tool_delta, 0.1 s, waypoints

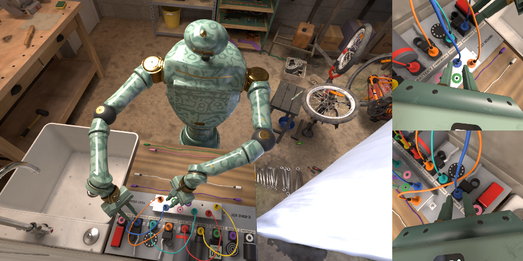R -244 909 171, 45 79 -42, -67 -1 -74, 23. L -84 903 226, -54 79 -30, -47 1 88, 23. Base. Camera 997, 2 83 55, 100 -3 0

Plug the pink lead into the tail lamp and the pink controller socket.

R540492418505493494500 L536499411496493506500 B500500500
